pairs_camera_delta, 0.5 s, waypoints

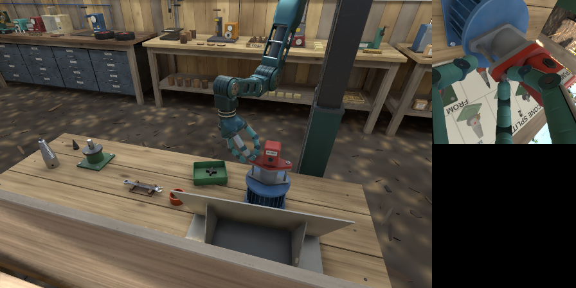R 121 37 814, 56 82 6, 57 -34 -75, 33, tips 0 -46 153, 12 7 152, -12 7 153. Base. Camera 692, -1 -83 -56

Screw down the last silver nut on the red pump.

position x=+3 y=-9 z=-3 rotation rx=+0.2 ry=+23.2 rz=+15.9 grip=-5 thumb thumb_x=+0 thumb_y=+1 thumb_z=+0 index index_x=-4 index_y=-2 index_z=-3 middle middle_x=+3 middle_y=-1 middle_z=-3 | base forward=+0 left=+0 turn_left=+0.0
